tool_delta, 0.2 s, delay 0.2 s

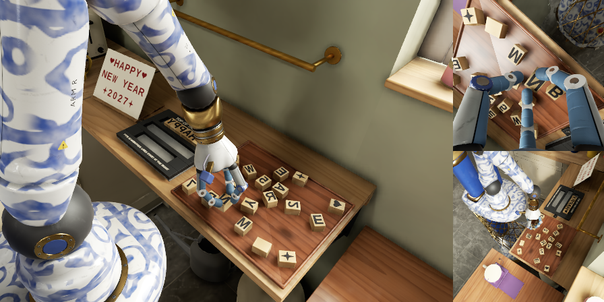R 26 531 466, 27 94 -19, -76 33 57, 25, tips 0 -17 145, 20 9 146, -21 9 146. Base. Camera 605, 3 65 76, 100 -4 0

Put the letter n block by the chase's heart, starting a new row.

R497504496500500500485t500500500i493499498m507499498 B500500500
